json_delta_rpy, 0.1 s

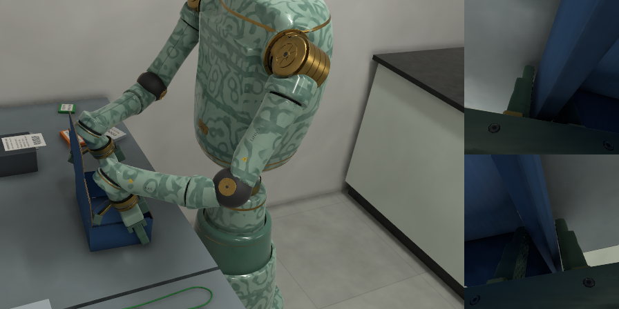R 348 -85 40, -39 4 -92, -8 -100 -1, 31. L 357 134 21, -36 7 -93, -6 -100 -5, 19. Base. Camera 731 1132 945, -44 -73 -52, -88 45 12

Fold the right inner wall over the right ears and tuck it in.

{"right": {"position": {"x": -0.6, "y": -1.0, "z": -2.0}, "rotation": {"roll": 0.1, "pitch": 0.1, "yaw": 0.1}}}
